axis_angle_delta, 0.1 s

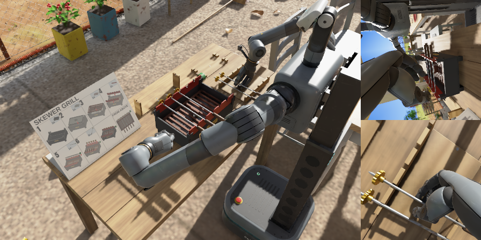R 418 -176 37, 19 72 -66, -4 -67 -74, 18, tips 17 30 124, 25 64 125, 6 63 125, -14 64 121. L 359 523 261, 67 -48 -57, 56 83 -4, 34, tips 17 -22 123, 26 -72 125, 6 -72 125, -13 -40 66. Base. Camera -170 1041 1165, 43 -53 -73, -78 -62 -1

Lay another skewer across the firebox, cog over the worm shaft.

right position: 0.0 0.1 -0.1; gripper: 1.8; thumb: 0.0 0.0 0.0; index: 0.0 0.0 0.0; middle: 0.0 0.1 0.0; ring: 0.0 0.0 0.0
left position: 0.0 0.0 0.0; gripper: 3.4; thumb: 0.0 0.1 0.0; index: 0.0 0.0 0.0; middle: 0.0 0.0 -0.1; ring: 0.0 0.0 0.0
base: 0.0 0.0 0.0
